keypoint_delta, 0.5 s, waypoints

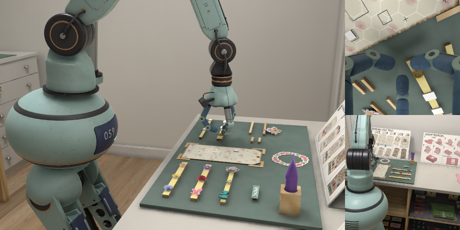R 141 399 1088, 1 100 0, -31 1 95, 23, tips 0 -19 133, 17 10 133, -17 10 132. Base. Camera 446, -1 30 95, 100 2 0

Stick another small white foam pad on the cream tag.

R473498560484500503515499498i500500500m500500500 B500500500
